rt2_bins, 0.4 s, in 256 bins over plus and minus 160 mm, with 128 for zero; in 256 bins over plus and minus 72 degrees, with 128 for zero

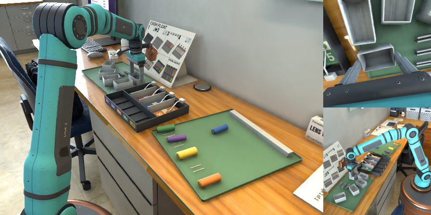R 553 605 51, -1 0 -100, -22 98 0, 87. Camera 198 -577 561, 34 80 -50, 92 -39 0

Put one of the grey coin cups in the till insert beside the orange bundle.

0 127 127 167 128 128 129 76
